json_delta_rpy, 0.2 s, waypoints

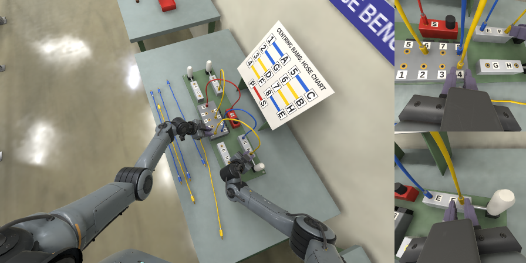R 496 -179 83, 68 -43 -59, -54 -84 0, 20. L 560 49 85, 33 -65 -68, -89 -46 2, 20. Base. Camera 214 16 970, 35 11 -93, 29 -96 0

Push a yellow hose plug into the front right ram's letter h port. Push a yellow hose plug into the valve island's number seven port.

{"right": {"position": {"x": -17.9, "y": 16.0, "z": 24.8}, "rotation": {"roll": -0.2, "pitch": 0.0, "yaw": -0.1}}, "left": {"position": {"x": -21.4, "y": 35.7, "z": 23.7}, "rotation": {"roll": 0.1, "pitch": 0.5, "yaw": -0.3}}, "base": {"forward": -0.3, "left": 0.4, "turn_left": 0.0}}
